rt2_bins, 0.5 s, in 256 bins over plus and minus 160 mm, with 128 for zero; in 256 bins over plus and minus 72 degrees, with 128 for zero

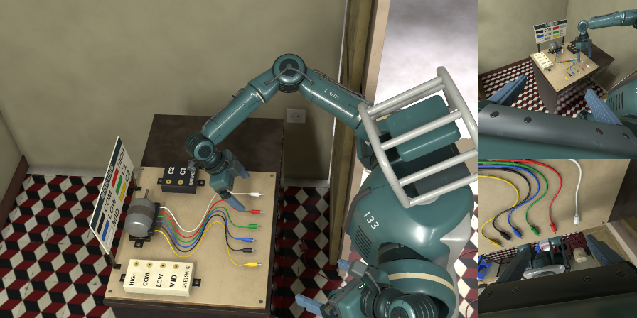R 434 -189 95, -49 -2 -87, -1 -100 3, 104. L 224 239 373, 67 -53 -52, -67 -74 -11, 110. Base. Camera 278 816 1398, 10 -65 -75, -99 -10 -5

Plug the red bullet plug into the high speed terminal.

0 117 133 94 129 128 128 159 128 128 128 128 128 128 0 128 128 128
